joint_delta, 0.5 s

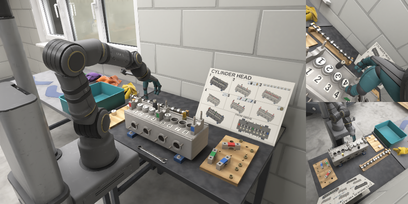R joints -28 -25 -20 136 -28 33 29, 394 21 1019, 0 -1 -100, 100 -6 0, 49, tips 12 8 104, 20 70 105, 6 71 105. Torso joints 523. Base. Camera -276 -609 1433, 66 61 -44, 66 -75 -5

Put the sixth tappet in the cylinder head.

R480555750469479552741501t500500500i500500500m500500500 B500500500
